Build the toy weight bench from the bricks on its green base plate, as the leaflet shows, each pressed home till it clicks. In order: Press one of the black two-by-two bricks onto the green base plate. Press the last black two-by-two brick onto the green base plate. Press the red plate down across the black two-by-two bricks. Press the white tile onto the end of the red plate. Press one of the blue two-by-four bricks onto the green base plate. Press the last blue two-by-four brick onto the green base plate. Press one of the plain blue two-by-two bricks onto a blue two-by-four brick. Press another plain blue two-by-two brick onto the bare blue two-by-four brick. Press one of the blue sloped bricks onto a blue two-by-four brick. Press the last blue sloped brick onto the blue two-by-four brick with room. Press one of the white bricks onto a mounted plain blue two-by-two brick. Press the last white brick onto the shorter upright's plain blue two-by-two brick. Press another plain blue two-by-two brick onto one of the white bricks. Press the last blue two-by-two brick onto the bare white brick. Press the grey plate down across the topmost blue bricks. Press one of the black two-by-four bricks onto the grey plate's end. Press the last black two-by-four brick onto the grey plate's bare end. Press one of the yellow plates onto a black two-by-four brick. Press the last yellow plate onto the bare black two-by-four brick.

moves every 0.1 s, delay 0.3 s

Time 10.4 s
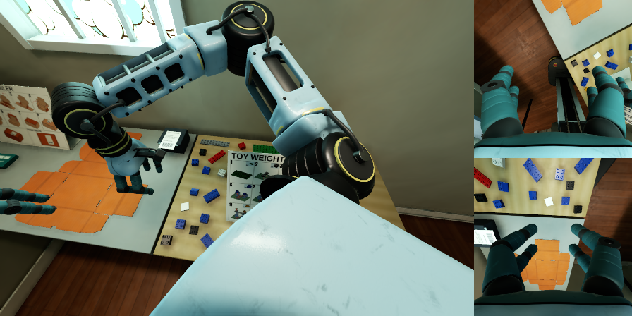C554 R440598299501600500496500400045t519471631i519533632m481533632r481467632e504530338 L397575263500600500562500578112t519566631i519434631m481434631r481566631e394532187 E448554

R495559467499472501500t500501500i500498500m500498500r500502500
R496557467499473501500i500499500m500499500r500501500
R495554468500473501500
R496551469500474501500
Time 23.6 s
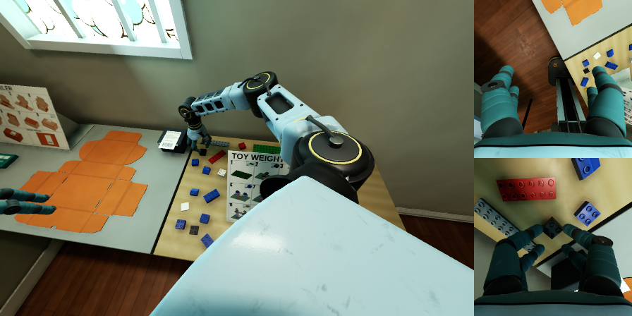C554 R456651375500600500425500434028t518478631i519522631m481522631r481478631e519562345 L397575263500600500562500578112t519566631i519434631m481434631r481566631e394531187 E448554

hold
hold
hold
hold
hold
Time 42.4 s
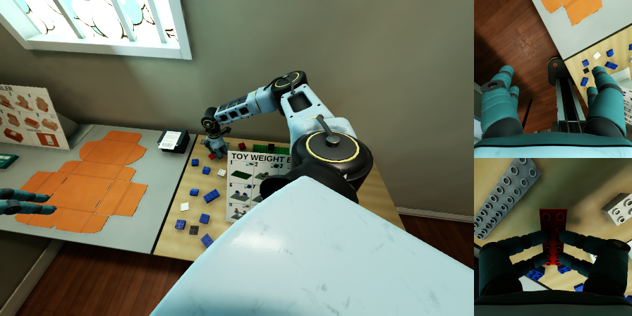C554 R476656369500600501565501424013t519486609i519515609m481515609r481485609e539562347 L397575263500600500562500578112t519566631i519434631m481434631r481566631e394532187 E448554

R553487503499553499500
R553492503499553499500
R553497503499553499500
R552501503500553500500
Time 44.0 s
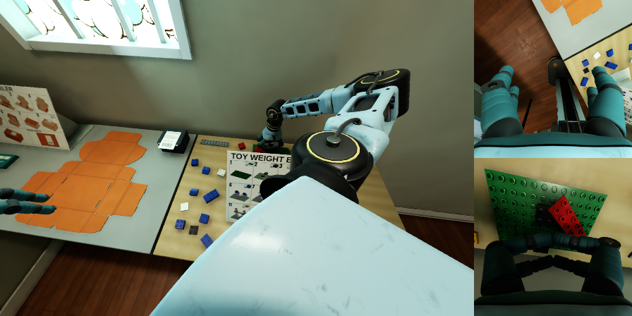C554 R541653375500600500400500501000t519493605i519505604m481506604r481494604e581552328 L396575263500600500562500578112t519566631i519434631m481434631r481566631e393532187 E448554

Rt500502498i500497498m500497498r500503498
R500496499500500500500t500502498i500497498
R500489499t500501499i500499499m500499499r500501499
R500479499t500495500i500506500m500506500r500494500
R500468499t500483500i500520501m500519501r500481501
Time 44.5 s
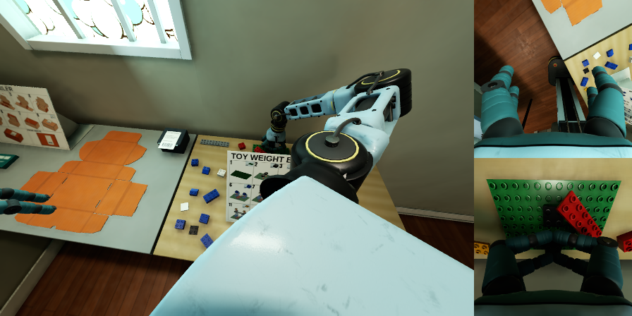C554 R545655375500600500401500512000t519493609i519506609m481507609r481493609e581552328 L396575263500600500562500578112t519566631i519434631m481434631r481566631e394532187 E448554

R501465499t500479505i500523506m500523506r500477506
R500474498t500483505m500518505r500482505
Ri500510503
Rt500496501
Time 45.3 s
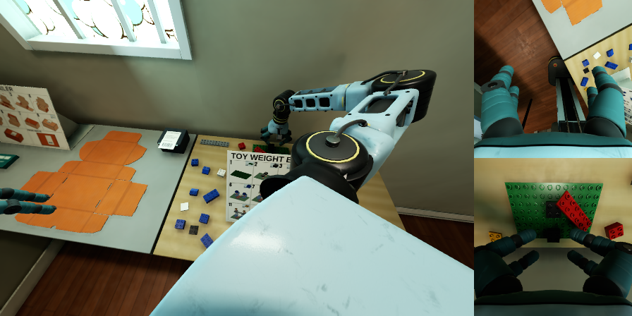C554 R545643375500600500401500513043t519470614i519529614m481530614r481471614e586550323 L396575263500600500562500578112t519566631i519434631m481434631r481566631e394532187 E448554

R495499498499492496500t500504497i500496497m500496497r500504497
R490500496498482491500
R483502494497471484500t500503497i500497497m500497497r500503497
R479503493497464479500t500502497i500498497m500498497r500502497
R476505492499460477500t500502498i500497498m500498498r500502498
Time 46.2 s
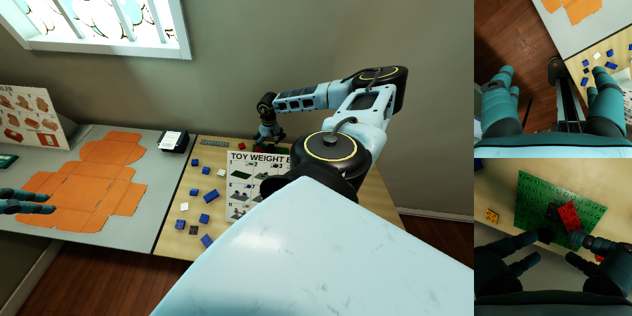C554 R539644373522597500406522473035t519475610i519526610m481526610r481474610e578552331 L396575263500600500562500578112t519566631i519434631m481434631r481566631e394532187 E448554

R495522497t500499501i500502501m500502501r500498501
R499517498t500498501
hold
hold
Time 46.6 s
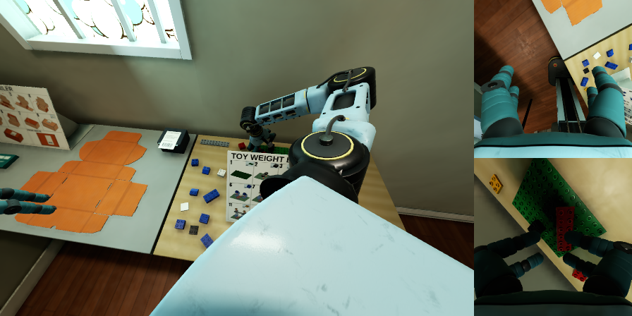C554 R533649372539590516429541443027t519478608i519521608m481521608r481479608e569556337 L397575263500600500562500579112t519566631i519434631m481434631r481566631e394531187 E448554

Rm500501500
hold
hold
R500508499500500499500
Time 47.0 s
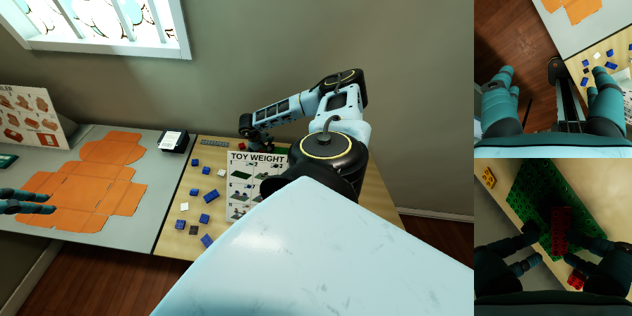C554 R532653371540590518431543442032t519476609i519523609m481524609r481476609e567557338 L397575263500600500562500578112t519566631i519434631m481434631r481566631e394531187 E448554

R501517498
R501521498
R500517498t500505500i500495500m500495500r500505500
R500510498
R500505498500499500500t500505500i500495500m500495500r500505500
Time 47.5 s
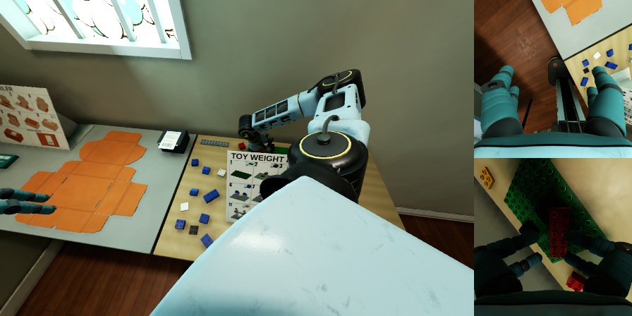C554 R532655371541589518431543442032t519476609i519524609m481524609r481476609e566558339 L397575263500600500562500578112t519566631i519434631m481434631r481566631e394532187 E448554

Rt500505500i500495500m500495500r500505500
Rt500505500i500495500m500495500r500505500
R500499499t500505500i500495500m500495500r500505500
Rt500505500i500495500m500495500r500505500
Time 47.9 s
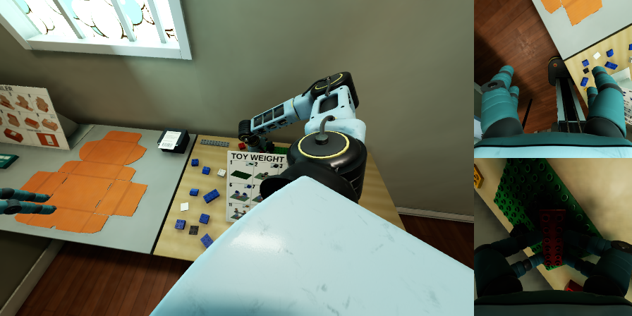C554 R532660371541589518431543442023t519481609i519519609m481520609r481481609e563560340 L397575263500600500562500578112t519566631i519434631m481434631r481566631e394531187 E448554

Rt500499500i500499500m500495500r500505500
Rt500502498i500497497m500498498r500503498
Rt500505496i500492494m500493495r500507494
Rt500508495i500489492m500490492r500511491
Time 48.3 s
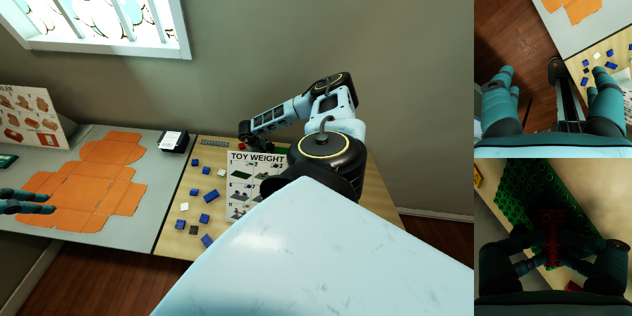C554 R532660371541589518432543441014t519485610i519516610m481515609r481485610e563560340 L397575263500600500562500578112t519566631i519434631m481434631r481566631e394531187 E448554

Rt500507496i500489493
hold
hold
R500486499
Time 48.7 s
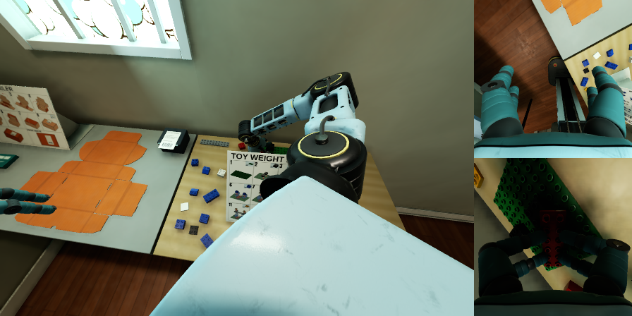C554 R532660371541589518432543441014t519485609i519515610m481515610r481485610e563560340 L397575263500600500562500578112t519566631i519434631m481434631r481566631e394532187 E448554

R501474499500502501500
R505469501499509505500
R511474503497518510500t500507495i500488491m500489491r500512491
R517483505495528516500t500508495
R521491506495536521500
R523498507497541525500e527490480 Le500500500
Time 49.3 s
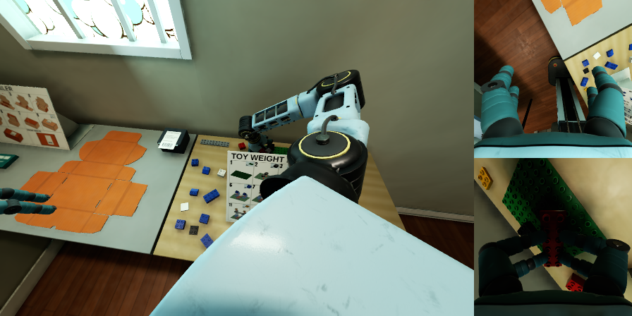C554 R533654371540590516429542443014t519485609i519515610m481515610r481485610e567558338 L397575263500600500562500578112t519566631i519434631m481434631r481566631e394531187 E448554

R524504507500542525500
R522508506502538523500
R518511504503531518500
R512511502503520512500
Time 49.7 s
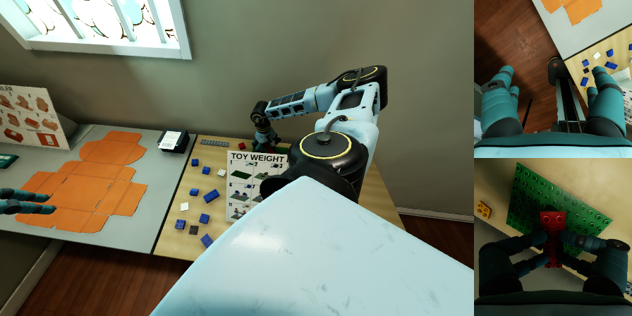C554 R539651373523597500406522473014t519485609i519515610m481514609r481486609e575553333 L397575263500600500562500578112t519566631i519434631m481434631r481566631e394531187 E448554

R506511500
R502507499t500506496i500489492m500490493r500509494
Rt500505497i500491494m500492494r500507495
hold
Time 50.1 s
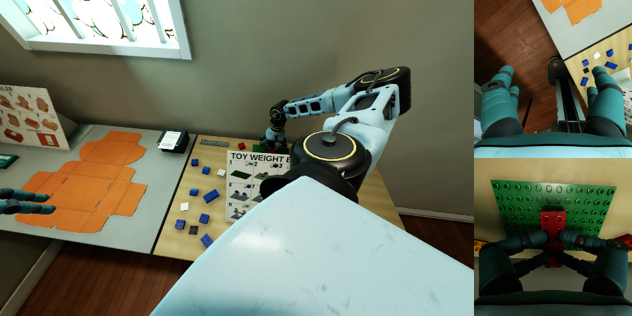C554 R544654375499600498401499511014t519485609i519515610m481514609r481486609e581551328 L396575263500600500562500578112t519566631i519434631m481434631r481566631e393531187 E448554

hold
R500501498498500500500
R499502498497500500500
R499503498497500500500
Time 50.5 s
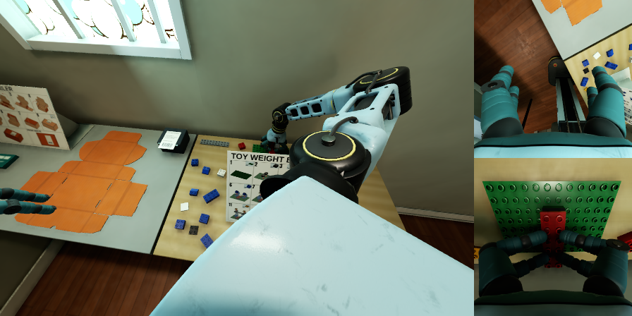C554 R545656375497600499401497514014t519485609i519515610m481514609r481486609e581552328 L396575263500600500562500578112t519566631i519434631m481434631r481566631e394531187 E448554

R499504498
R500505498
R500506498
R500507499
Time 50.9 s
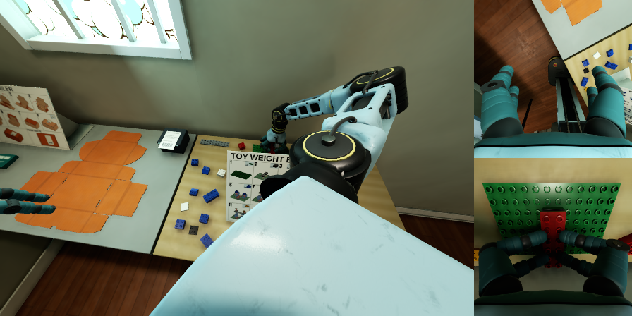C554 R544657375497600496401498514014t519485609i519515610m481514609r481486609e580552329 L396575263500600500562500578112t519566631i519434631m481434631r481566631e394531187 E448554

R500509499i500490493
R500512499t500507496i500489493m500491493r500509495
R500514499i500488492m500490493r500510494
R501513499t500508495r500511493
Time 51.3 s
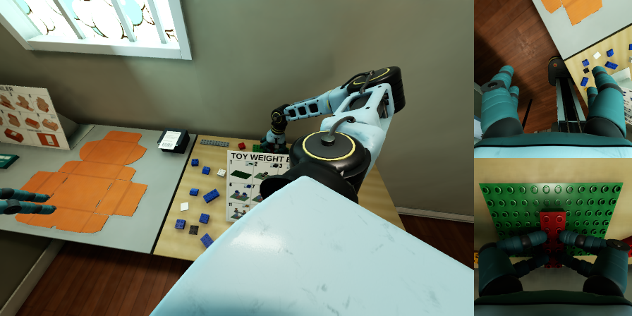C554 R544658375497600496401498514014t519485609i519515609m481514608r481486608e579553331 L396575263500600500562500578112t519566631i519434631m481434631r481566631e394531188 E448554

hold
R501505499
R501499499
R501498499
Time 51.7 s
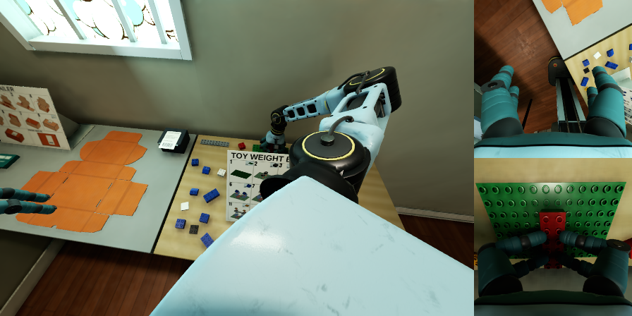C554 R544660376497600496401498514015t519485608i519515608m481514607r481486608e578553332 L396575264500600500562500578112t519566631i519434631m481434631r481566631e394532189 E448554

hold
hold
Rt500507496i500489493m500491495r500509494
Rt500506497i500491495m500492496r500507496
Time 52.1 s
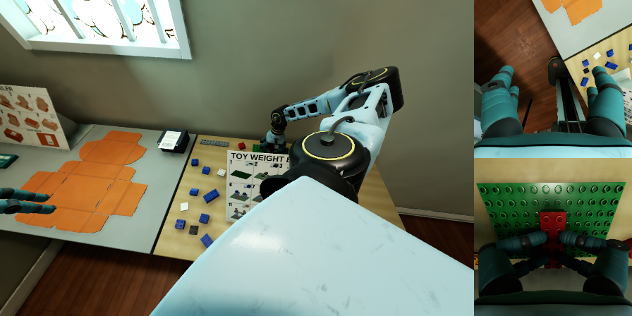C554 R544659375497600495401498514015t519485609i519515609m481514608r481486608e578553330 L396575263500600500562500578112t519566631i519434631m481434631r481566631e394531187 E448554

hold
Ri500492495m500493496
Rt500502498i500496498m500497498r500503498
R500498499t500499500i500501500m500501500r500499500
Rt500497500i500503500m500503500r500497500
R500497499t500495500i500505500m500505500r500495500
Rt500493500i500507500m500507500r500492500
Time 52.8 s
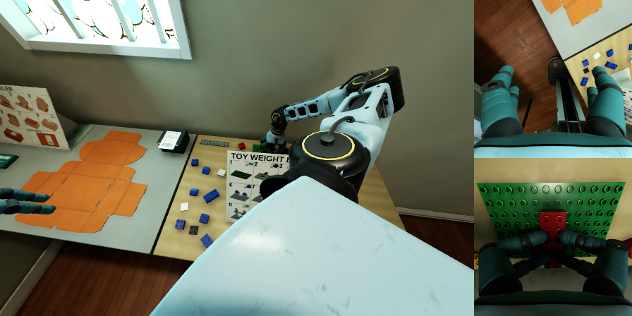C554 R544659374497600496401498514015t519485609i519515609m481514608r481486609e579553330 L396575263500600500562500578112t519566631i519434631m481434631r481566631e394531187 E448554

R500497499m500506500
hold
R500497498m500502501
R500492498
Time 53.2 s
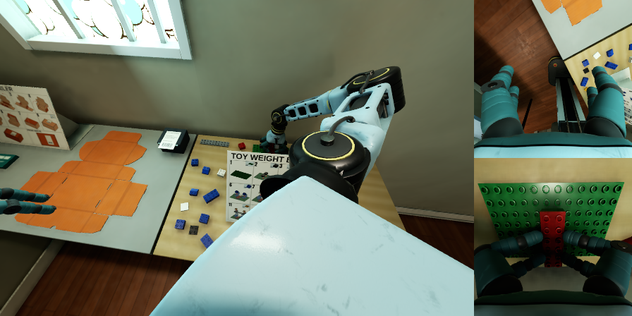C554 R544659374497600496401498514026t519479609i519521609m481520608r481480609e579552330 L396575263500600500562500578112t519566631i519434631m481434631r481566631e394531187 E448554

R500485498
R495481496500498500500
R488480492500494500500t500498500i500502500m500502500r500498500
R473482485500487500500t500497502i500504502m500504502r500496502
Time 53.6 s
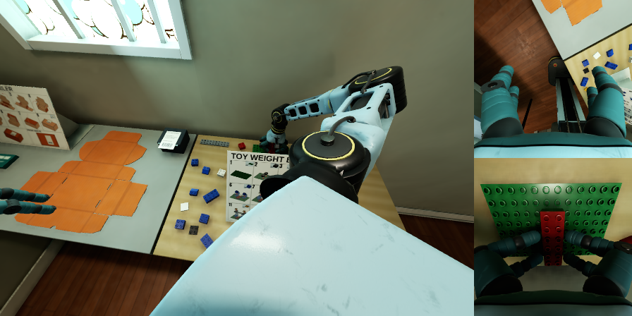C554 R544657374497600496401498514030t519477609i519523609m481523609r481477609e579552329 L396575263500600500562500578112t519566631i519434631m481434631r481566631e394531187 E448554

R458484478500480500500
R445487472500474500500i500502501
R439490469501471500500t500499500m500501500
R436492468501470500500
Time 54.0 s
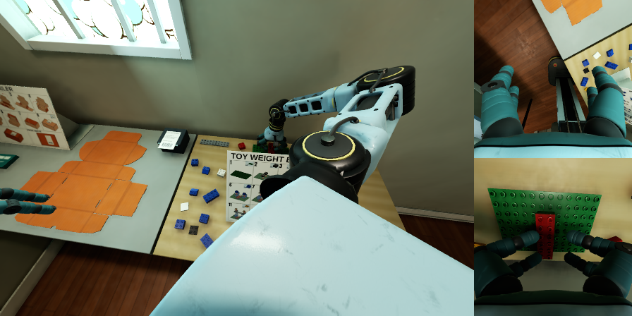C554 R539651372498600496400498505034t519475610i519525610m481525610r481475610e581551327 L396575263500600500562500578112t519566631i519434631m481434631r481566631e393531187 E448554

R436494467501470500500
R435495467500470500500
R435497468500469501500
R435499468500469501500e456512525
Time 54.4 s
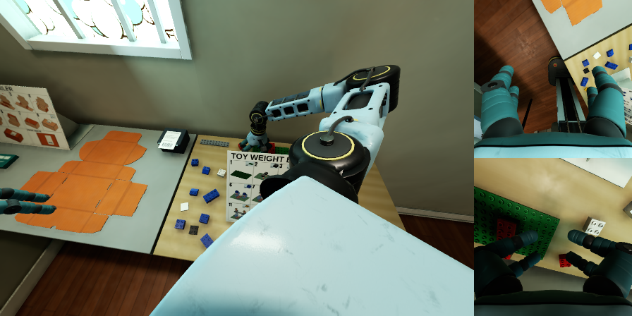C554 R519648362500600496404499472037t519474611i519526611m481526611r481474611e577552332 L396575263500600500562500578112t519566631i519434631m481434631r481566631e394531187 E448554

R436500467501469501500
R437501466501470501500
R438503464501470501500
R439505461501470501500
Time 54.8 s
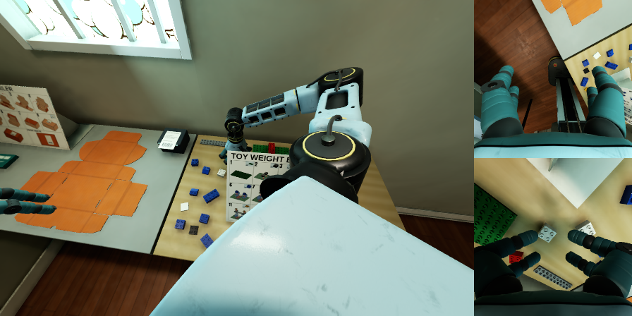C554 R496647351501600496420499439037t519474611i519526611m481526611r481474611e565557339 L397575263500600500562500578112t519566631i519434631m481434631r481566631e394531187 E448554

R441506457501469501500
R444507454501469501500
R447507451500469501500e439513498
R450508449500470502500e439512493
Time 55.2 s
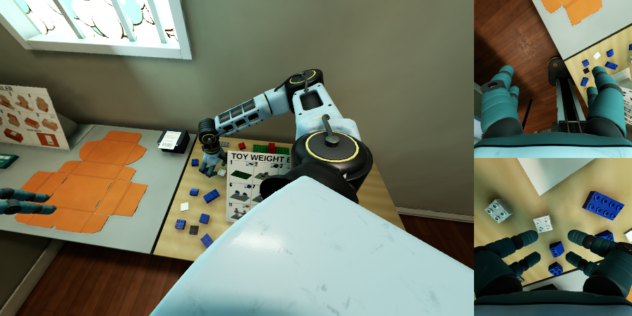C554 R475648339502600498447499415037t519474611i519526611m481526611r481474611e547561346 L397575263500600500562500578112t519566631i519434631m481434631r481566631e394531187 E448554

R452508447500470502500e440510489
R455510446500470502500
R459510447500471502500
R466510455500476502500
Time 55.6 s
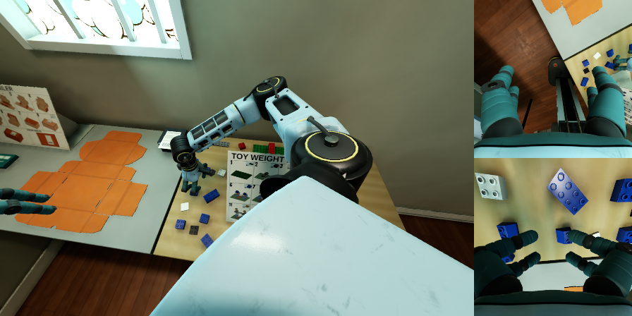C554 R457651323502600499481500402037t519474611i519526611m481526611r481474611e526566346 L397575263500600500562500578112t519566631i519434631m481434631r481566631e394531187 E448554

R476510466500482502500
R486511479500489501500
R495511490
R499509497
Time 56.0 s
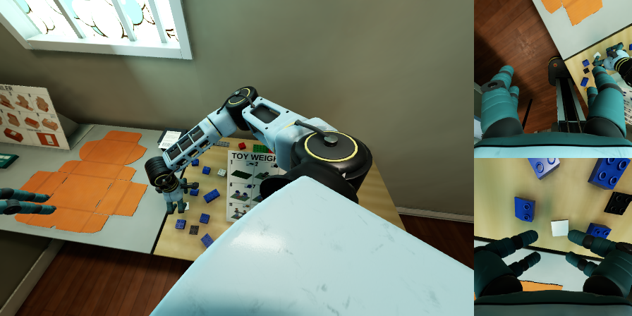C554 R444655307501600500513500401037t519474611i519526611m481526611r481474611e507569340 L397575263500600500562500578112t519566631i519434631m481434631r481566631e394531187 E448554

hold
hold
hold
hold
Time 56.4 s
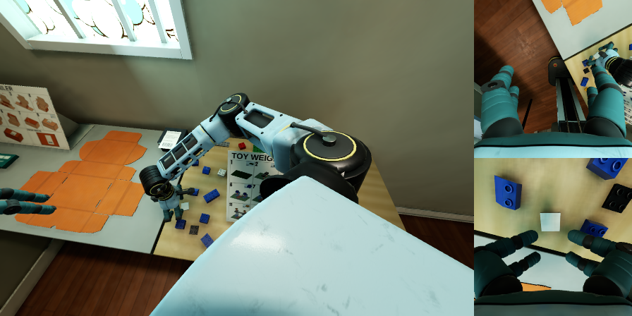C554 R441658303500600500520500402037t519474611i519526611m481526611r481474611e502572337 L397575263500600500562500578112t519566631i519434631m481434631r481566631e394531187 E448554

hold
hold
R502500501
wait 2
R501499500
hold
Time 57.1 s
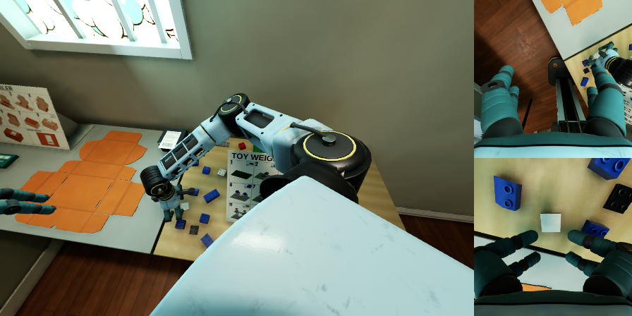C554 R441659303500600500519500402037t519474611i519526611m481526611r481474611e502572337 L397575263500600500562500578112t519566631i519434631m481434631r481566631e394531187 E448554

hold
R501510501
R501519501
R501523501
R501518500t500504498i500497498m500497498r500503498
R501511500
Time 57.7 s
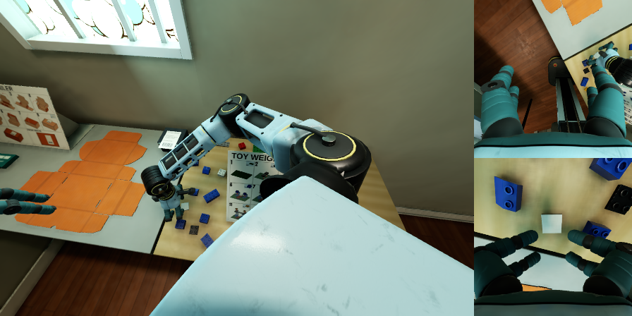C554 R441660304500600500519500402037t519474611i519526611m481526611r481474611e502573337 L397575263500600500562500578112t519566631i519434631m481434631r481566631e394531187 E448554

R501505500t500504499i500497499m500496499r500504499
R501502500t500505500i500496500m500495500r500505500
Rt500505500i500495500m500495500r500505500
Rt500505500i500495500m500495500r500505500
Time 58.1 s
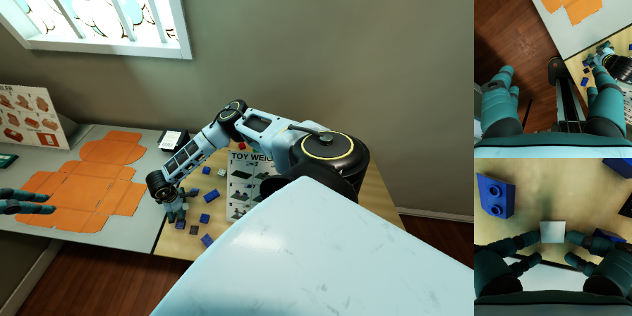C554 R441666304500600500519500402031t519477609i519524609m481524609r481476609e502576335 L397575263500600500562500578112t519566631i519434631m481434631r481566631e394531187 E448554

Rt500499500i500499500m500495500r500505500
Rt500499500m500495500r500505500
Rm500495500r500505500
Rm500495500r500505500
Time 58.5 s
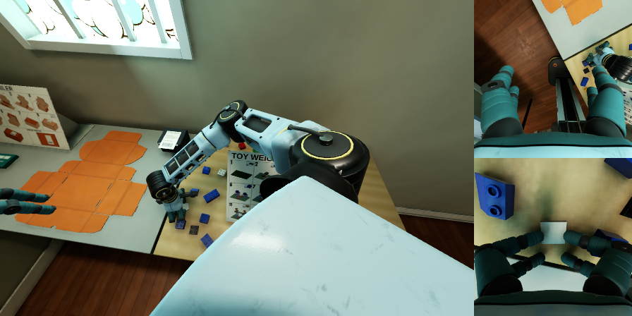C554 R441667304500600500519500402023t519482609i519521610m481519609r481481609e502576335 L397575263500600500562500578112t519566631i519434631m481434631r481566631e394531187 E448554

Rm500495500r500505500
Rm500495500r500505500
Rm500495500r500505500
Rm500495500r500505500
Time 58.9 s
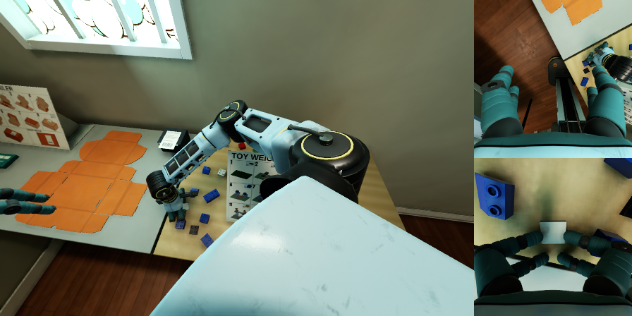C554 R441667304500600500519500402024t519481609i519521610m481513609r481487609e502576335 L397575263500600500562500578112t519566631i519434631m481434631r481566631e394531187 E448554

Rm500495500r500505500
Rt500503498i500495497m500497497r500503497
hold
Rt500503499i500494498m500497497r500503497
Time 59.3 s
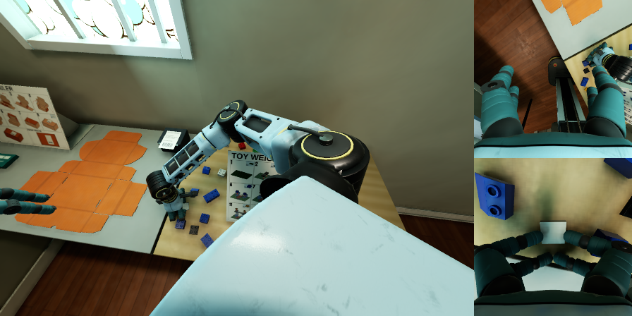C554 R441667304500600500519500402024t519481609i519521610m481507609r481493609e502576335 L397575263500600500562500578112t519566631i519434631m481434631r481566631e394531187 E448554

Rt500502500i500496499
R501498500t500503499r500503498
R501496500t500502499
R501487500
R501475499
R503464502500497501500
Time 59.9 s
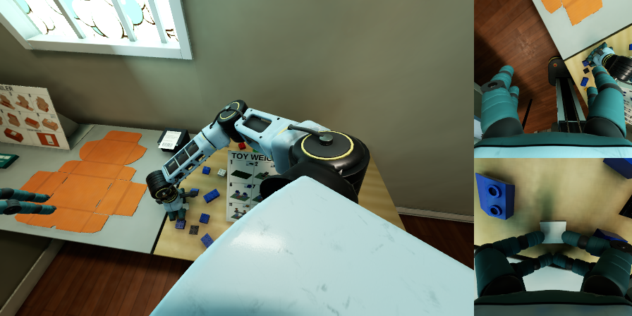C554 R441666304500600500519500402020t519482608i519519609m481506608r481494608e502576335 L397575263500600500562500578112t519566631i519434631m481434631r481566631e394531187 E448554

R507460507500493500500t500503499i500495497m500496498r500504498e509476513
R514461518500484500500
R523465530501474499500t500504498i500493496m500495497r500505497
R530470539500465499500
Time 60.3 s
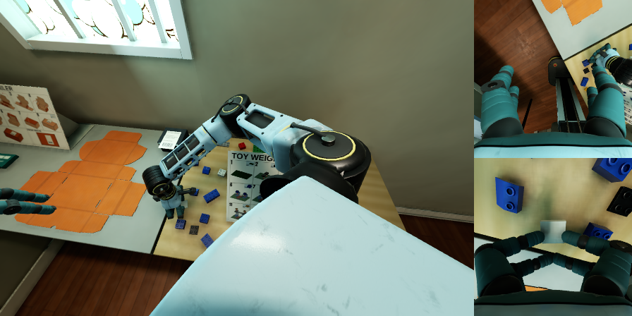C554 R442658304499600500521500402020t519482608i519518609m481506608r481494608e503573337 L397575263500600500562500578112t519566631i519434631m481434631r481566631e394531187 E448554

R535474544500461499500t500505497i500492495m500494495r500506495
R539478545500459499500
R542482545500459499500t500506497i500490495m500493495r500507495
R545487544500459499500
